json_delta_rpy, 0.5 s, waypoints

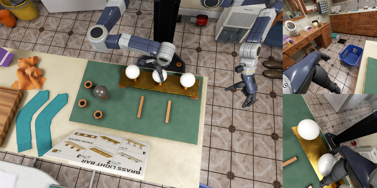R 414 7 1001, 39 17 -91, -84 -35 -42, 94, tips 15 -8 124, 23 99 126, 6 102 125, -10 40 66, -21 39 60. L 505 396 1017, 31 -29 -91, -67 -74 1, 96, tips 15 11 124, 24 -102 126, 6 -104 125, -10 -40 66, -21 -39 60. Base. Camera 841 16 1895, -32 -10 -94, -13 99 -6

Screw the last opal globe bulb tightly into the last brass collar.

{"right": {"position": {"x": 0.6, "y": -0.6, "z": -0.3}, "rotation": {"roll": -0.5, "pitch": -0.2, "yaw": -1.1}, "grip": 0.77, "thumb": {"thumb_x": 0.0, "thumb_y": 12.4, "thumb_z": 0.1}, "index": {"index_x": 1.0, "index_y": -7.0, "index_z": -1.0}, "middle": {"middle_x": 0.0, "middle_y": -12.0, "middle_z": 0.0}, "ring": {"ring_x": -0.1, "ring_y": 0.1, "ring_z": -0.4}, "little": {"little_x": 0.2, "little_y": -0.1, "little_z": 0.1}}, "left": {"position": {"x": 0.2, "y": 0.1, "z": 0.0}, "thumb": {"thumb_x": 0.1, "thumb_y": 0.0, "thumb_z": 0.1}, "index": {"index_x": 0.0, "index_y": -1.3, "index_z": -0.6}, "middle": {"middle_x": 0.0, "middle_y": -0.1, "middle_z": 0.0}, "ring": {"ring_x": 0.0, "ring_y": 0.1, "ring_z": 0.0}, "little": {"little_x": 0.6, "little_y": -0.1, "little_z": -0.7}}, "base": {"forward": 0.1, "left": -0.1, "turn_left": 0.0}}
